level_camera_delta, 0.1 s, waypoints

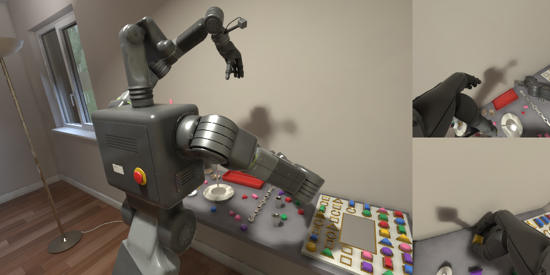R 378 589 947, -6 96 27, 98 1 20, 17, tips 15 29 124, 24 60 126, 6 62 125, -10 41 63, -21 40 56. L 116 17 901, 0 100 0, -58 0 -81, 96, tips 15 12 123, 21 -106 124, 4 -106 125, -13 -107 122, -28 -104 102. Base. Camera 608, -3 29 96, 100 9 0

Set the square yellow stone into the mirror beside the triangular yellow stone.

R510460470500489500486t501516495i498491497m499493497r500500496l500500497 L500500500 B500499500
